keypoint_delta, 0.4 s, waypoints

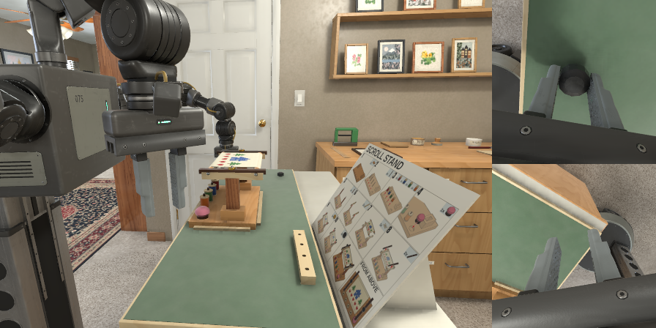R -110 135 335, 0 100 0, -77 0 -63, 31. L -93 350 1253, 1 100 0, 100 -1 -9, 31. Base. Camera 399, 0 24 97, 100 1 0

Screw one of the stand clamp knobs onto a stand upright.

R499500499501500500501500500 L512366396468501504530500498 B500500500
